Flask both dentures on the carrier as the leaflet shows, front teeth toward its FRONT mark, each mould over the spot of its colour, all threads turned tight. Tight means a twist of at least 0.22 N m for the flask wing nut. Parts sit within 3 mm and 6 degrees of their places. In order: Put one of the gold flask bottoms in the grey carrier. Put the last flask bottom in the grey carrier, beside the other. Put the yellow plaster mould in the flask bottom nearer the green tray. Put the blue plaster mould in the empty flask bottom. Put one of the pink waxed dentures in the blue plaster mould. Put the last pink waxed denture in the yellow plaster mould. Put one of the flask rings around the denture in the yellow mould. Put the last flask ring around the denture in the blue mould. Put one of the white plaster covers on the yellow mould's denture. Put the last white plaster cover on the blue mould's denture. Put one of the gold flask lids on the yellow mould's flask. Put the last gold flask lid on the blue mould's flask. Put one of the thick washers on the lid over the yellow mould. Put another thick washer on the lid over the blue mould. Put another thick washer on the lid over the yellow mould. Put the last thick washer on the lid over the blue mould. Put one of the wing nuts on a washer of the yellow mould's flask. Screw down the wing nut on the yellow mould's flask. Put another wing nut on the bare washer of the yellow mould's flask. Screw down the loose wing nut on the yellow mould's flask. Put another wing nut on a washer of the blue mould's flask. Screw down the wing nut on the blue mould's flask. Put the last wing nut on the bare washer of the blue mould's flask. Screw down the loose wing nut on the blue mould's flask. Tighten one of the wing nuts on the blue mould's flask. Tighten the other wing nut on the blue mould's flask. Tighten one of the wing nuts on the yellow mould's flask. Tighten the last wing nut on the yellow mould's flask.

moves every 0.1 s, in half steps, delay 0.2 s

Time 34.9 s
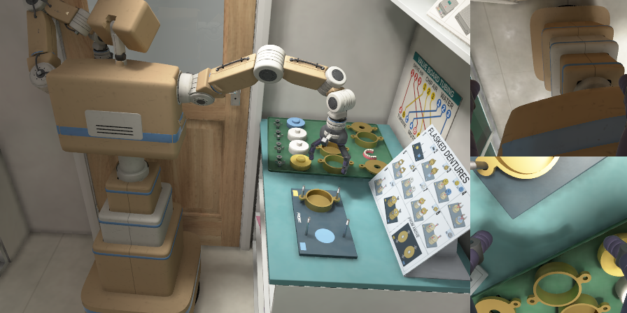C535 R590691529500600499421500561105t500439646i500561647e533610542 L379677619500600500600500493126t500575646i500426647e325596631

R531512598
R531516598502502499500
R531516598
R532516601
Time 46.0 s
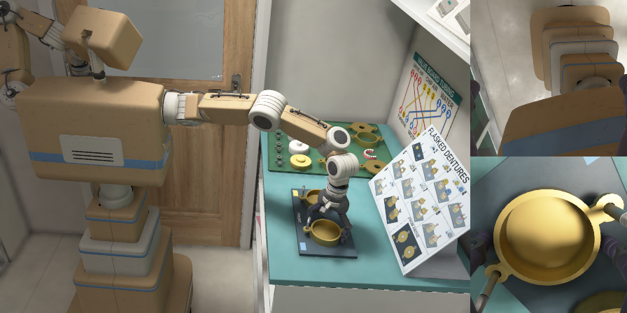C535 R580711466497600496420500561104t500439646i500559647e530626496 L372677579500600500600500494126t500575646i500426647e317596591

hold
R496484499
R496460499
R497434503t500511500i500490500
R497414514t500512500i500489500
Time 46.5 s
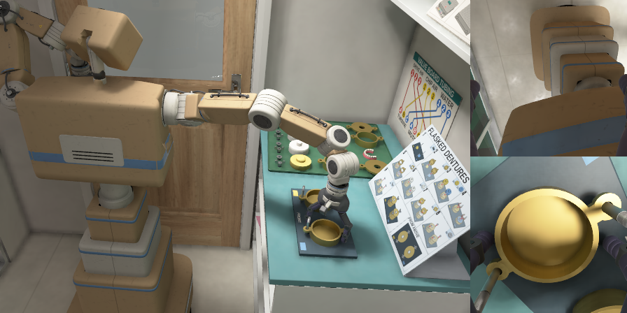C535 R580709466497600496420500561103t500440646i500560647e530626496 L372677579500600500600500494126t500575646i500426647e317596591

R496416534i500489500
R492438566502498500500t500505500i500489500
R489466592t500503500i500488500
R491484603502498500500t500504500i500488500
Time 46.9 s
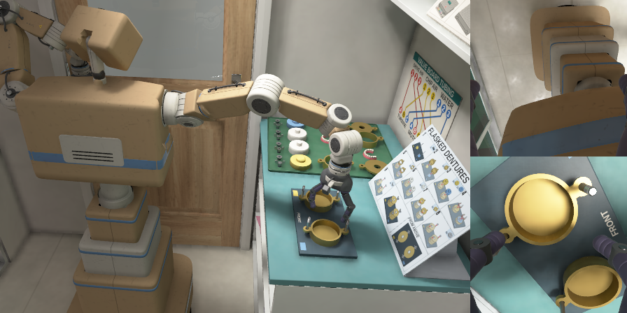C535 R580693471498600496420501561081t500451646i500549647e528616500 L372677579500600500600500494126t500575646i500426647e317596591

R490494605502498499500t500506500i500488500
R490500607504498499500t500508500i500495500
R490498605t500509500i500495500
R490498607504498501500t500503500i500498500
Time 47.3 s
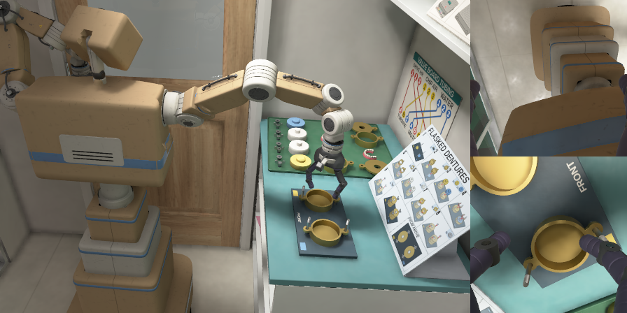C535 R578690493498600496419501559062t500457646i500536647e523607503 L372677579500600500600500494126t500575646i500426647e317596591

R490498607t500506499i500487498
R491498603504498499500t500504500i500497500
R491502603t500505500
R491506603502498499500t500503500
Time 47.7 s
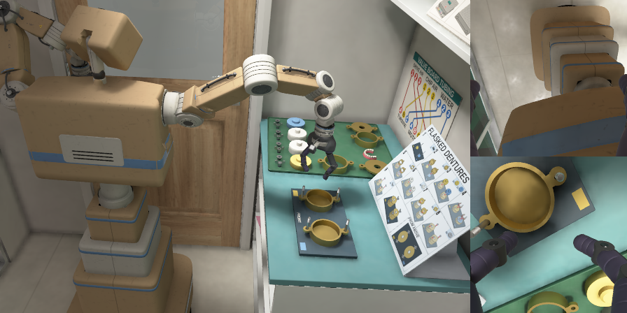C535 R577690516499600497419501558048t500464646i500528646e523605506 L372677579500600500600500494126t500575646i500426647e317596591

R491510603t500502500
R491514601504498499500
R491520601i500501500
R492522597504498499500
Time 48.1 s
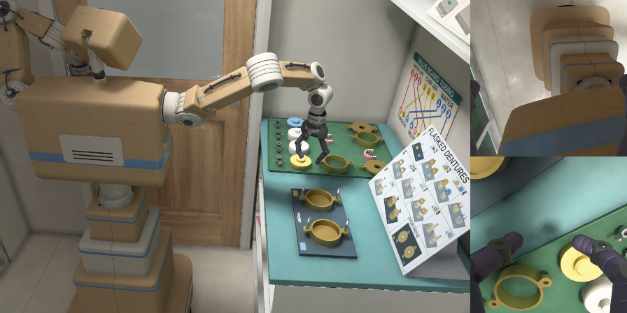C535 R575692538499600498418501557045t500468646i500530647e527605513 L372677579500600500600500494126t500575646i500426647e317596591

R491520584
R492516566502498500500
R495510544
R497504520
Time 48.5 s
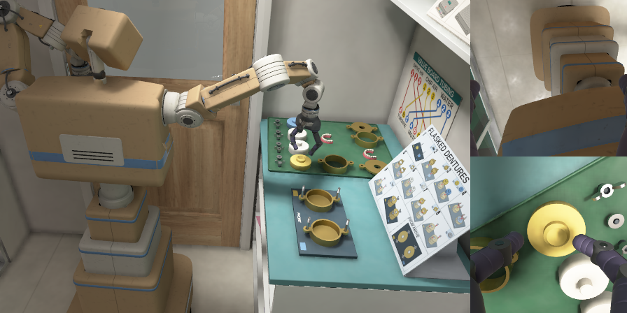C535 R574697557500600499417500556045t500469646i500531647e532609522 L372677579500600500600500494126t500575646i500426647e317596591

hold
hold
hold
hold
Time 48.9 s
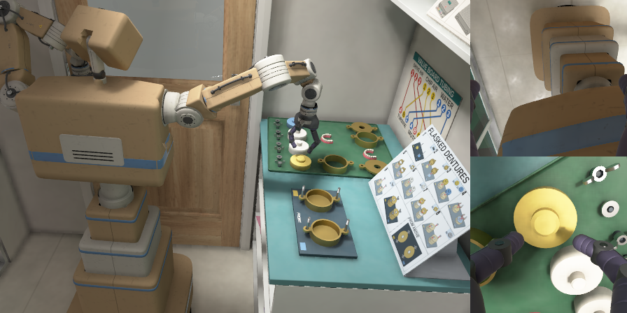C535 R573699562499600500417500556045t500469646i500531647e534611526 L372677579500600500600500494126t500575646i500426647e317596591

hold
R499496496
hold
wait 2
R499514498500500498500
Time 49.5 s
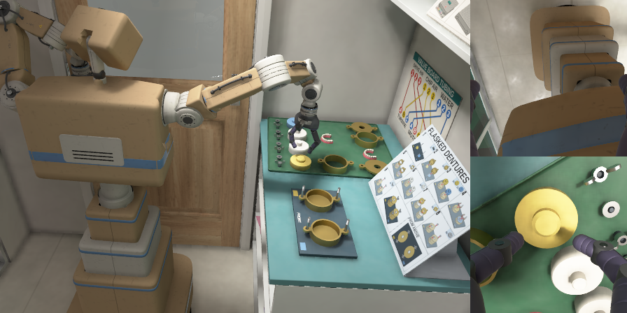C535 R574698561499600500417500556045t500469646i500531647e534611526 L372677579500600500600500494126t500575646i500426647e317596591

R501532496
R499540496
R499538496
R499530498
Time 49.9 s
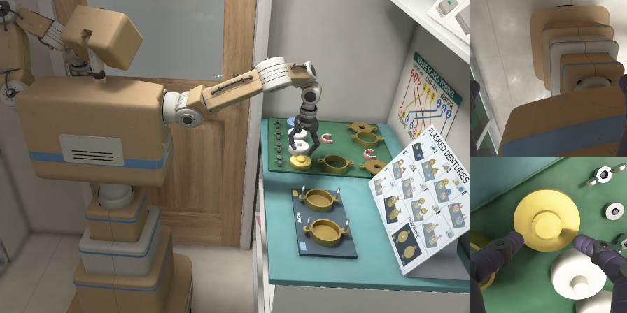C535 R574702561500600500417500556045t500469646i500531647e535613525 L372677579500600500600500494126t500575646i500426647e317596591

R497518497
R497508497
hold
R499500498
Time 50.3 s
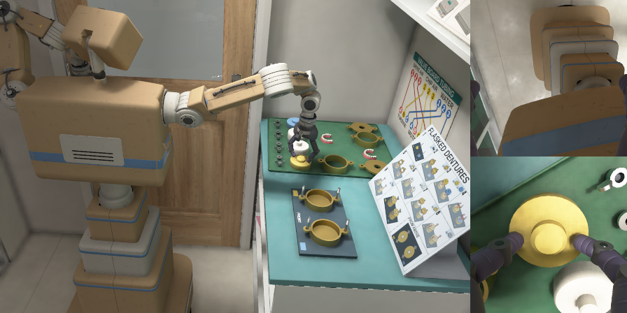C535 R574709561500600500417500556045t500469646i500531647e537617525 L372677579500600500600500494126t500575646i500426647e317596591

Rt500506500i500494500
Rt500512500i500488500
Rt500512500
Rt500502499i500496499
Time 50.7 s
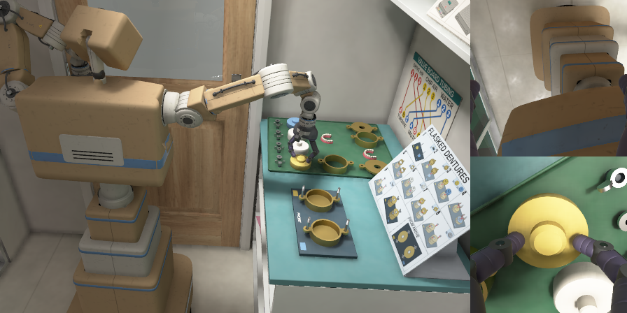C535 R574709561500600500417500556042t500471646i500530646e537617525 L372677579500600500600500494126t500575646i500426647e317596591

Rt500505497i500493497
Rt500510496i500485495
R497496497t500512496i500483494
R497486497t500512497i500483495
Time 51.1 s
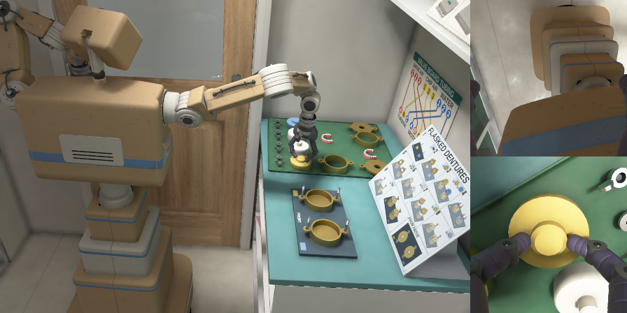C535 R574709561500600500417500556030t500476645i500523645e537617525 L372677579500600500600500494126t500575646i500426647e317596591

R497474497t500512497i500483495
R498454500
R496440499t500512496
R496438499
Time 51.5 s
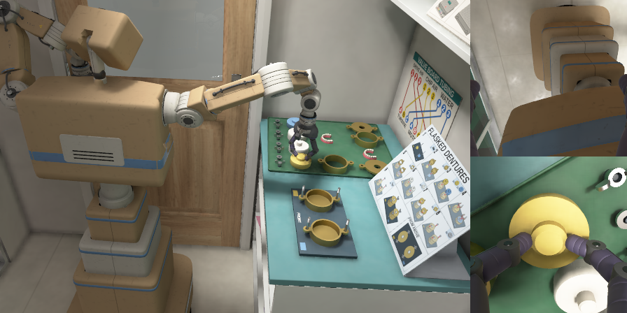C535 R574705561500600500417500556029t500477646i500523646e536615525 L372677579500600500600500494126t500575646i500426647e317596591

R497444497
R499466498
hold
hold
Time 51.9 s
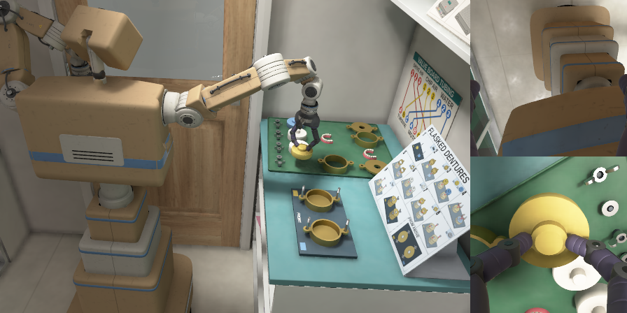C535 R574695561501600500417500556029t500477646i500523646e533610525 L372677579500600500600500494126t500575646i500426647e317596591

hold
hold
hold
hold
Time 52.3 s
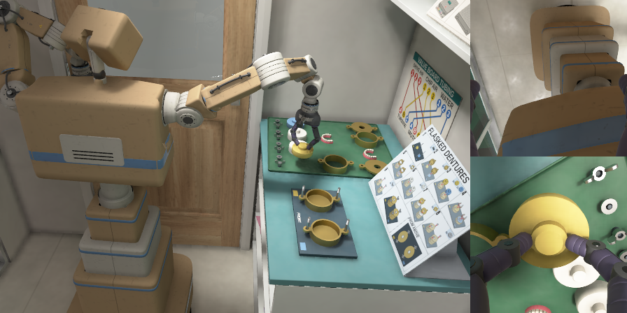C535 R574695561500600500417500556029t500477646i500523646e533609526 L372677579500600500600500494126t500575646i500426647e317596591

R497496497
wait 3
R501488471
R504482443
R508474419
R510470403
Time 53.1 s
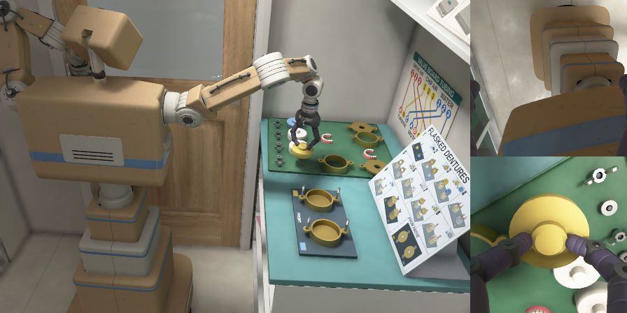C535 R574695559500600500417500556029t500477646i500523646e532609524 L372677579500600500600500494126t500575646i500426647e317596591

R510466393
R510468393
R512472394
R512478394
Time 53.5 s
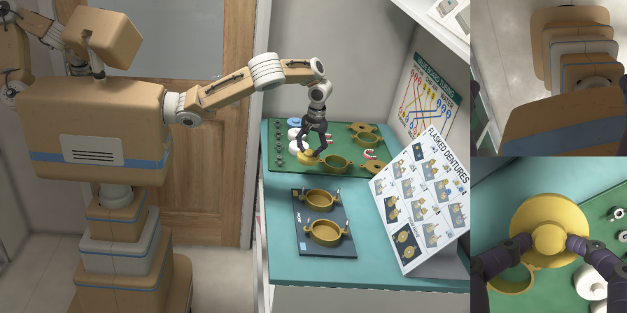C535 R577689540500600501417500556029t500477646i500523646e528606515 L372677579500600500600500494126t500575646i500426647e317596591

R513484392
R511492391
R509516407
R507542423
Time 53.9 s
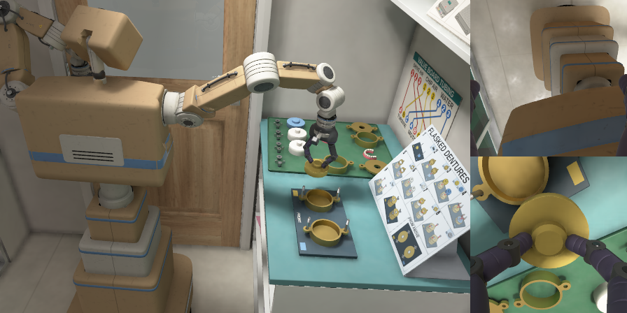C535 R580686518500600501417499556029t500477646i500523646e524604509 L372677579500600500600500494126t500575646i500426647e317596591

R504554458
R501548486
R498528500
R496508501
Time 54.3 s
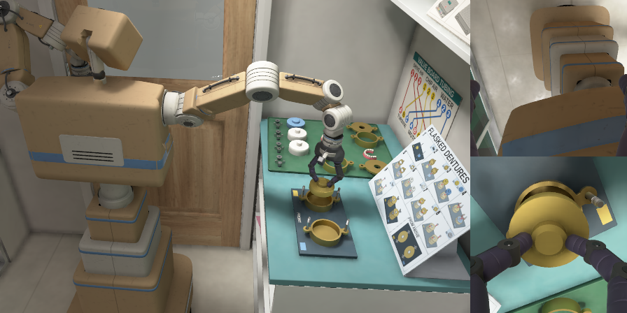C535 R582693502500600501417499556029t500477646i500523646e525609504 L372677579500600500600500494126t500575646i500426647e317596591

hold
hold
R497508497
R496520499
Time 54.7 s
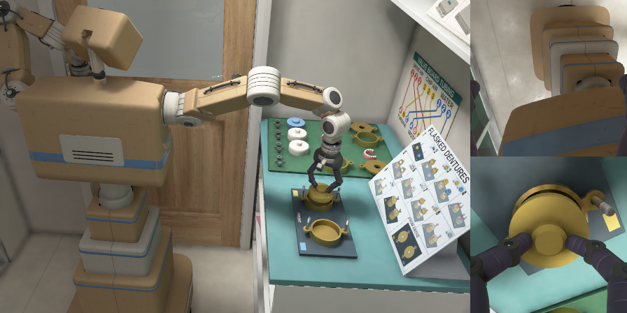C535 R582697502500600500417500556029t500477646i500523646e526611502 L372677579500600500600500494126t500575646i500426647e317596591

R496524499
R498522500
R496520499
R496520499
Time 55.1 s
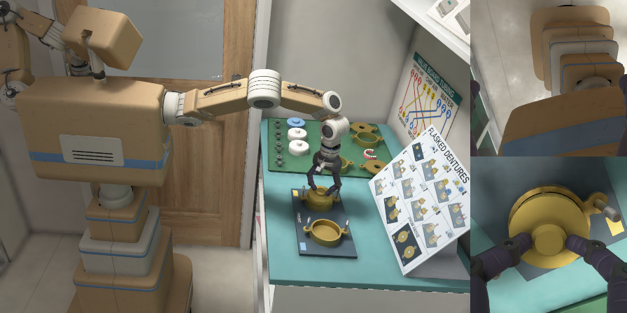C535 R582701502500600500417500556029t500477646i500523646e527613501 L372677579500600500600500494126t500575646i500426647e317596591

hold
R499502498
hold
hold
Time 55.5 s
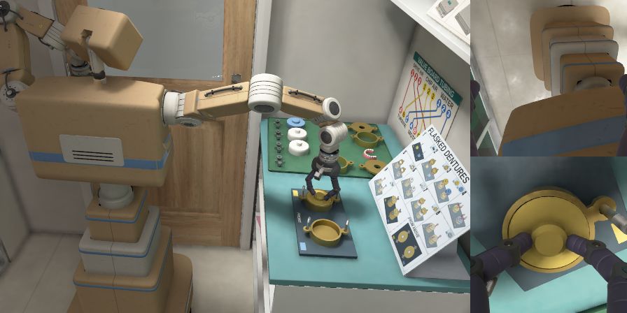C535 R581706502500600500417500556029t500477645i500523646e527615500 L372677579500600500600500494126t500575646i500426647e317596591

Rt500509498i500486496
Rt500503499i500495499
Rt500499500i500501500
Rt500497500i500503500
Rt500495500i500505500
Rt500493500i500506500
Rt500492500i500507500
Ri500507501
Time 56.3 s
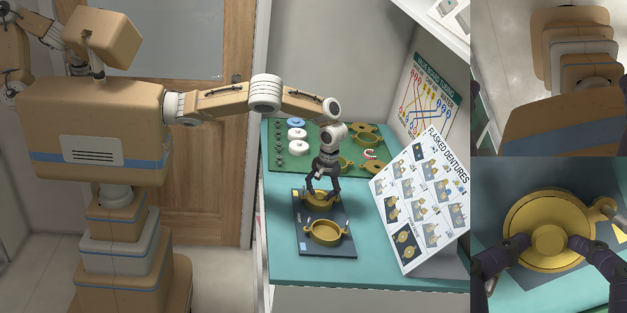C535 R581706502500600500417500556034t500475646i500526646e528616500 L372677579500600500600500494126t500575646i500426647e317596591

R498494500t500495500i500506501
R498470500t500499500i500505501
R495442503t500501501i500502501
R489426526i500498500
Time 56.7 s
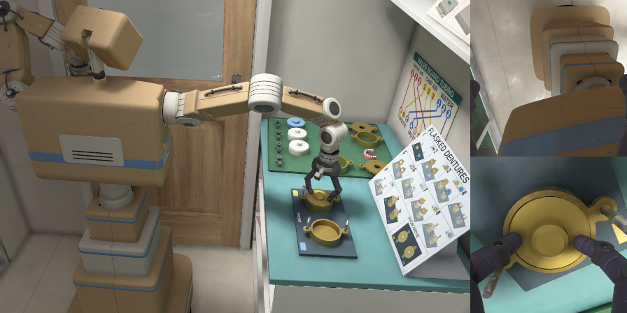C535 R582706502500600500417500556048t500467646i500532646e528615500 L372677579500600500600500494126t500575646i500426647e317596591

R482426555t500502500i500497500
R477452583
R473480598
R473498607
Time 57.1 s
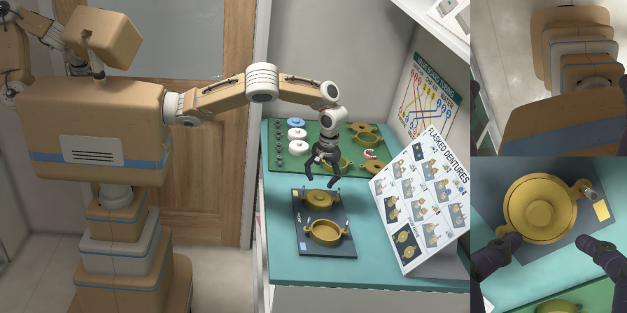C535 R579691510501600500417501556047t500468646i500532647e524606505 L372677579500600500600500494126t500575646i500426647e317596591

R471502608
R471506608
R471506608
R471508606
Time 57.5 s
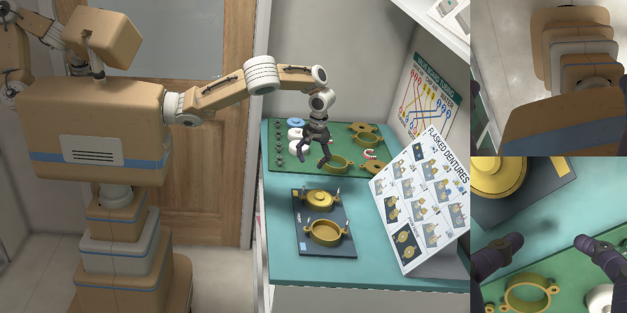C535 R575691530501600499417501556046t500469646i500532647e525605508 L372677579500600500600500494126t500575646i500426647e317596591

R471508608
R471508608
R471508606
R471508606
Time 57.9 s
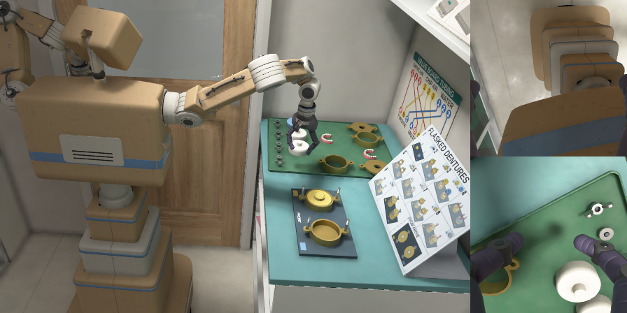C535 R569693553501600499417501556046t500469646i500532647e529607517 L372677579500600500600500494126t500575646i500426647e317596591

R471508608
R471508606
R474508605
R474506603
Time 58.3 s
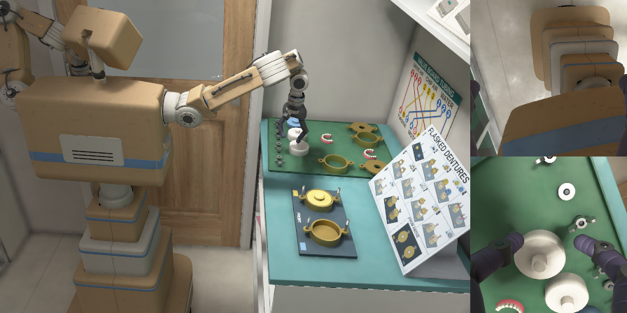C535 R562696579500600499417501556046t500469646i500532647e534610537 L372677579500600500600500494126t500575646i500426647e317596591

R473506600
R477504583
R483502560
R490498532
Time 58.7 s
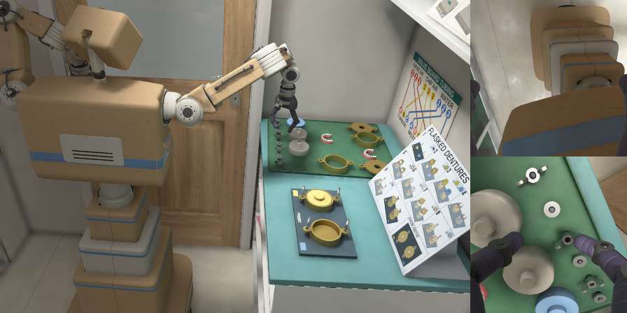C535 R558698598500600499417501556046t500469646i500532647e532611551 L372677579500600500600500494126t500575646i500426647e317595591

R496496509
hold
hold
hold
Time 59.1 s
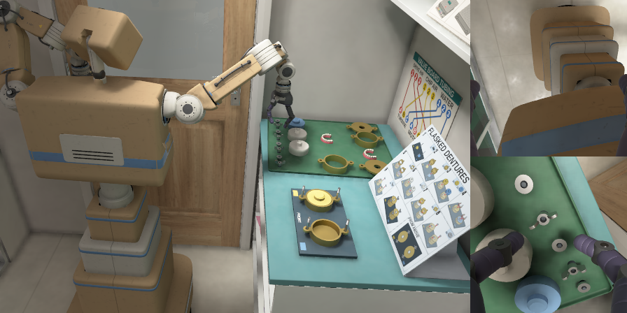C535 R555699607500600499417500556046t500469646i500532647e530612559 L372677579500600500600500494126t500575646i500426647e317595591

hold
B502498500
B510493500
B520486499
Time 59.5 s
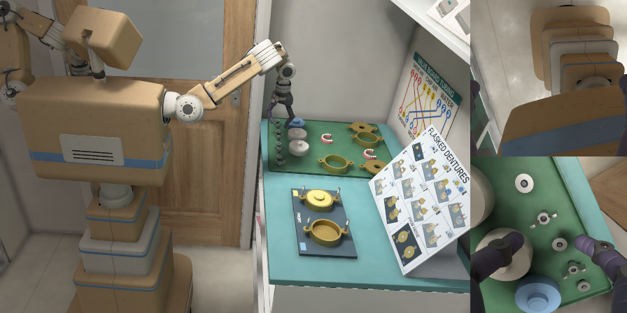C535 R555698607500600500417500556046t500469646i500532647e530612558 L372677579500600500600500494126t500575646i500426647e317595591

B529480499
B536475499
B540472499
B541471498
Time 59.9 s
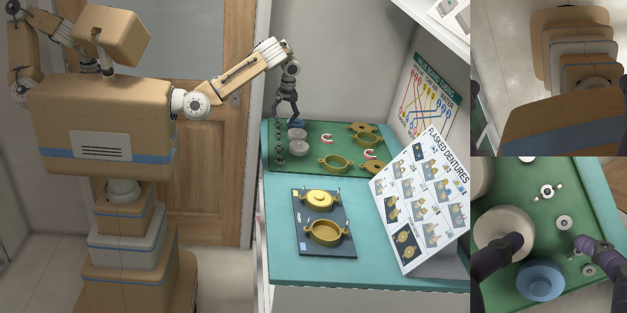C535 R562698615500600500417500556046t500469646i500532647e535612566 L379677588500600500600500494126t500575646i500426647e323596598

B538473498
B533477499
B524484500
B514491500
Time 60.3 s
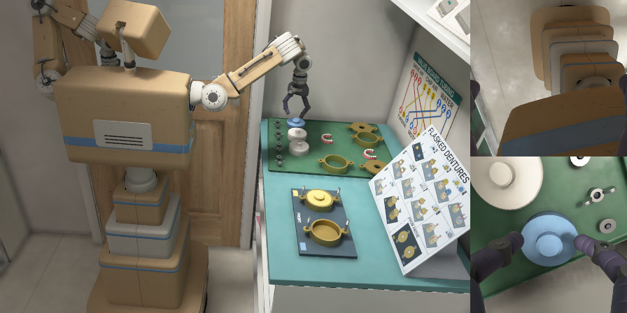C535 R577699632500600500417500556046t500469646i500532647e551611583 L393677606500600500600500493126t500575646i500426647e338595617

hold
hold
hold
hold
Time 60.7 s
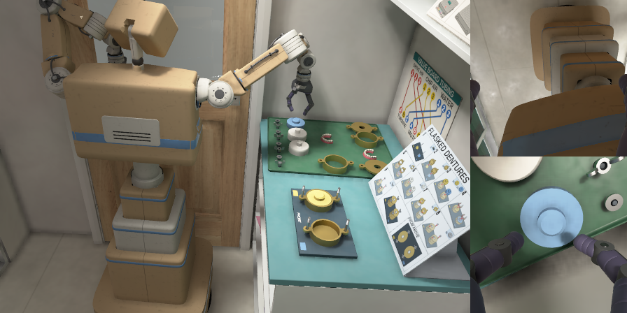C535 R579698635500600500417500556046t500469646i500532647e553611586 L395677608500600500600500493126t500575646i500426647e340595621

hold
hold
hold
hold
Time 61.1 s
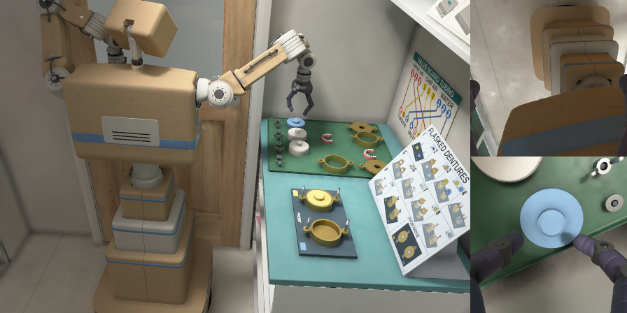C535 R579699635500600500417500556046t500469646i500532647e553612587 L395677609500600500600500493126t500575646i500426647e341596621

hold
hold
R496516501
R491534502
R492542500
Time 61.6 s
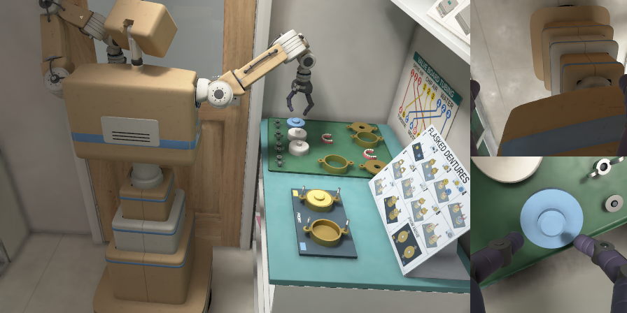C535 R579698635500600500417500556046t500469646i500532647e553612587 L395677609500600500600500493126t500575646i500426647e341595621

R496538499
R499528498
R497518497
R497508497
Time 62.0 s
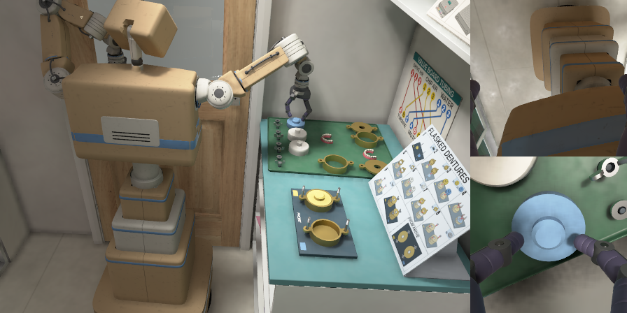C535 R578707635500600500417500556046t500469646i500532647e555616588 L395677609500600500600500493126t500575646i500426647e341595621

hold
hold
Rt500505500i500495500
Rt500511500i500489500
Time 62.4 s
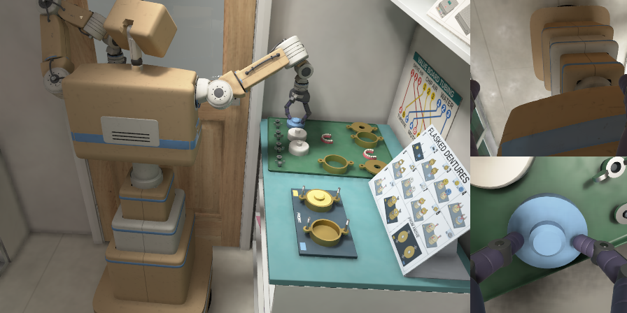C535 R578709635500600500417500556045t500469646i500531646e556617588 L395677608500600500600500493126t500575646i500426647e341595621

Rt500511500
Rt500504500i500492500
Rt500503499i500496499
Rt500508497i500490496
R499500498t500512495i500485494
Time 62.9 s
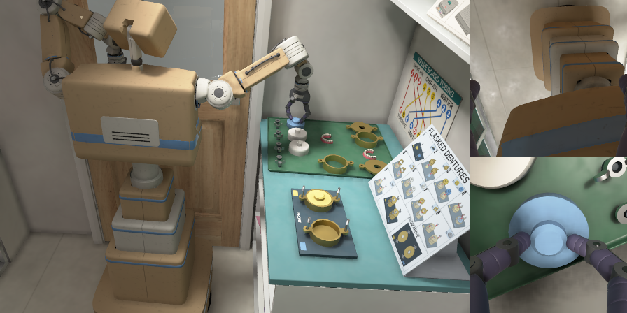C535 R578709635500600500417500556032t500475646i500524646e556617588 L395677608500600500600500493126t500575646i500426647e341595621

R499490498
R497476497t500514496i500483494
R497454497
R497440497t500513497
R496436499
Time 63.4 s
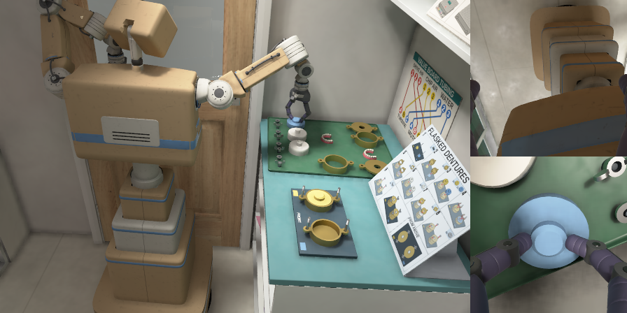C535 R578708635500600500417500556029t500477645i500523645e555616587 L395677609500600500600500493126t500575646i500426647e341596621

R496444499
R499464498
hold
hold
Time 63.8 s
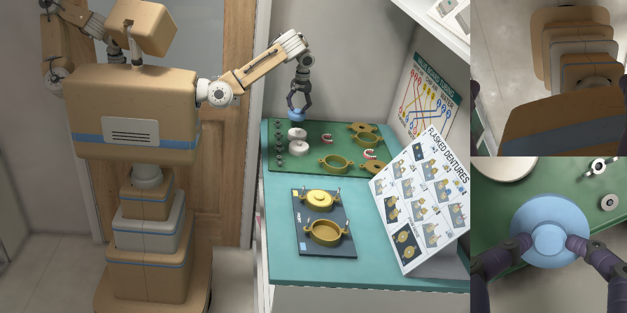C535 R578696635500600500417500556029t500477646i500523645e552610586 L395677608500600500600500493126t500575646i500426647e341595621

hold
R507492473500504500500
R520490445500510500500
R533488419500514500500
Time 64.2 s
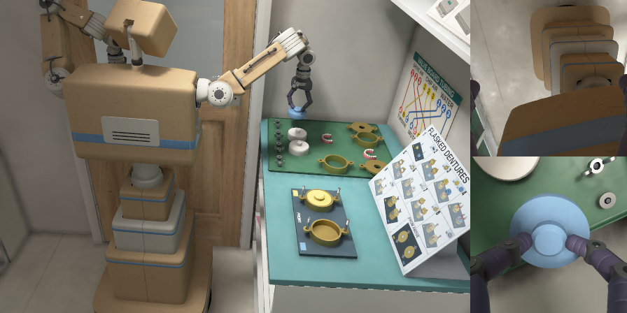C535 R579695635500600500417500556029t500477646i500523645e552610585 L395677609500600500600500493126t500575646i500426647e341595621

R538488404500516500500
R540488397500518500500e514500429
R541488393498518500500e504492435
R541486395498518500500e498492442
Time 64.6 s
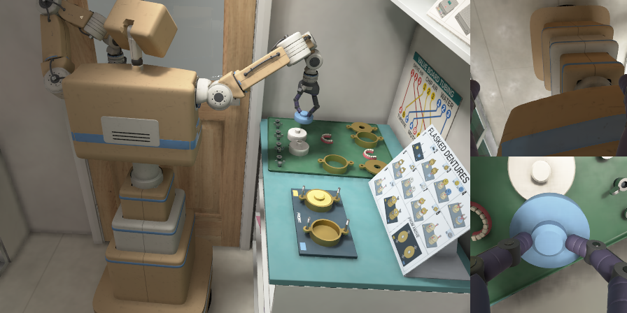C535 R586694618500600501424499565029t500477646i500523645e557610570 L395677608500600500600500493126t500575646i500426647e341596621

R543486393498520500500
R543486393498520500500e493494455
R543486395499518498500e488488464
R543484393497518497500e491490471
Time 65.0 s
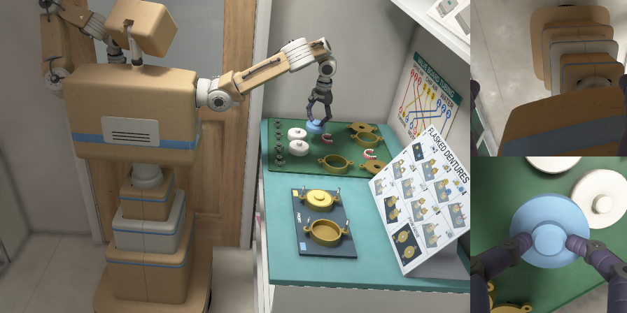C535 R594692599499600501432499573029t500477646i500523645e557610560 L395677608500600500600500493126t500575646i500426647e341596621

R543486395496518499500e495498478
R539486392498520500500
R533486393499520498500
R519486391499520498500
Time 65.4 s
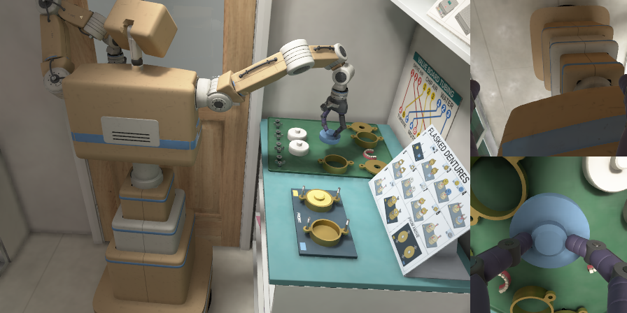C535 R604690577499600500443500582029t500477646i500523645e555608552 L395677608500600500600500493126t500575646i500426647e341596621

R503486387498520500500
R483486386498520500500
R470486389498518500500
R463486392498518500500
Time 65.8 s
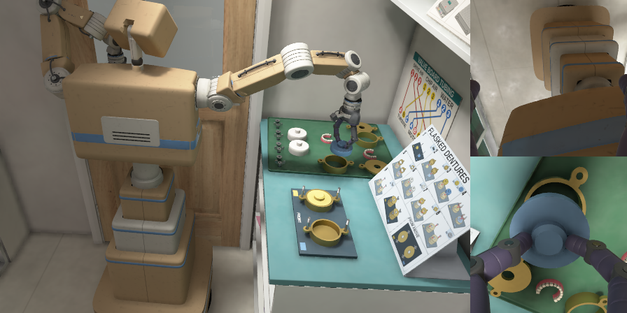C535 R609688554500600500455500589029t500477646i500523645e554609545 L395677608500600500600500493126t500575646i500426647e341596621

R459486391498520500500
R461488393498518500500
R461488391498518500500
R461490393498518500500
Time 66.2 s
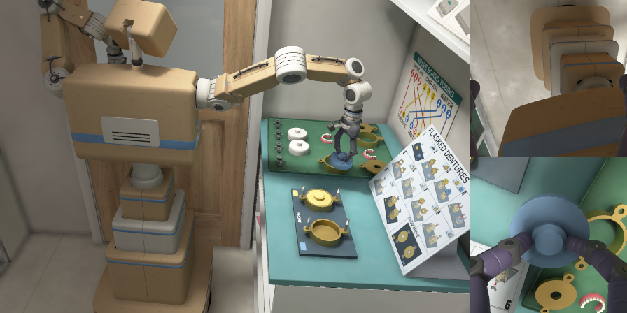C535 R601686529500600500469500595029t500477646i500523645e545607529 L395677608500600500600500493126t500575646i500426647e341596621

R460492395498518500500
R459494393498520500500
R459494391498520500500
R459496391500518502500
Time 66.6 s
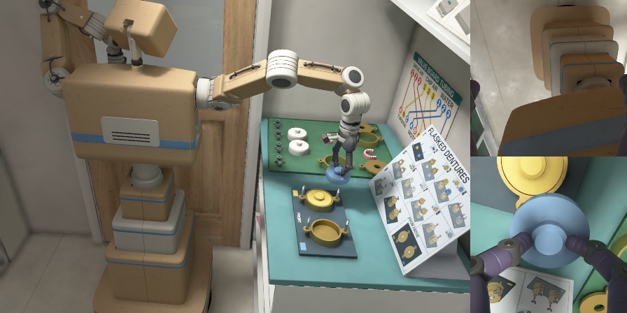C535 R594685506500600499482501598029t500477646i500523645e539607521 L395677608500600500600500493126t500575646i500426647e341596621

R461496391498518501500
R461496391498518500500
R462500396498518500500
R467518409498516500500
